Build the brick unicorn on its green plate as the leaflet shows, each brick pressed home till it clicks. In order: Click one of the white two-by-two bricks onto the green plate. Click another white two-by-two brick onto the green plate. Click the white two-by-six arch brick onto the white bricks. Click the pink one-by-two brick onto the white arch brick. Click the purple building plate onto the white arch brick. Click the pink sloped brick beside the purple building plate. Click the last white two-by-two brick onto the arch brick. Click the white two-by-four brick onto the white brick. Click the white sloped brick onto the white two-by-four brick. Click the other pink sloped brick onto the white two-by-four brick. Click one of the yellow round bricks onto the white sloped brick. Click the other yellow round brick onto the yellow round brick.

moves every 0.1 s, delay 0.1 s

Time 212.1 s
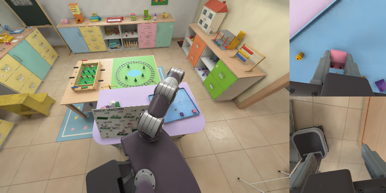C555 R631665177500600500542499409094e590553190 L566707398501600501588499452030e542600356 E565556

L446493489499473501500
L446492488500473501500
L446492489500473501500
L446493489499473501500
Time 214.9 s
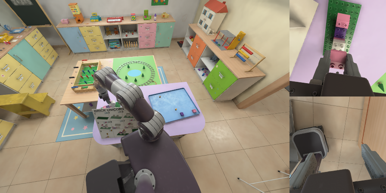C555 R632665177501600500542499409094e591553190 L416693370499600499459500591030e453587338 E565556

hold
hold
hold
hold
L502499500
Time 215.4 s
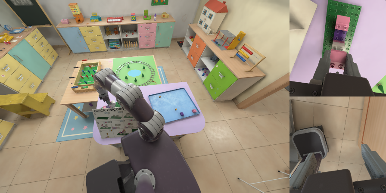C555 R632665177501600500542499409094e591553190 L415695369498600499459500591030e453588338 E565556

hold
hold
hold
L500502500
L499505500
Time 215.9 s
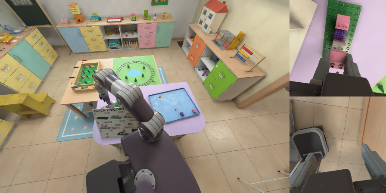C555 R632665177501600500542499409094e591553190 L416694369498600499459500591030e453588338 E565556

L500508500
L501510499
L501509499
L501507500
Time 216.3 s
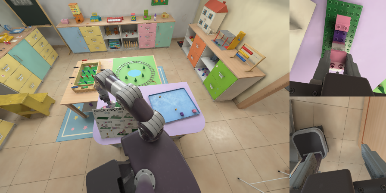C555 R632665177501600500542499409094e591553190 L415698369498600499459500591030e452591339 E565556

L502506500
L501506500
L501509499
L501512499
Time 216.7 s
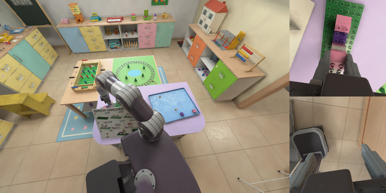C555 R632665177501600500542499409094e591553190 L416701370498600499459500591030e452593339 E565556

L501512499
L501509500
L501505500
L501501500
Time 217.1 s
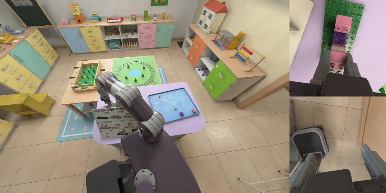C555 R631665177500600500542500409094e590553191 L415702370498600500459499591030e451595340 E565556

L501500500
hold
L501500499
hold
L501500499499500500515
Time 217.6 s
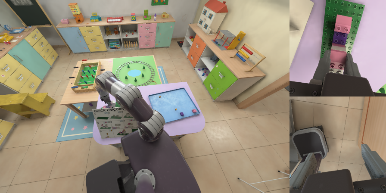C555 R632665177501600500542499409094e591553190 L415702370498600500459500591030e452594339 E565556

hold
hold
hold
L500497500
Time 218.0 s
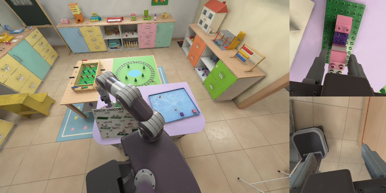C555 R632665177501600500542499409094e591553190 L416702369498600499459500591045e452594339 E565556

L501488500
L503479500
L511477502501500499500
L523480505501500498500
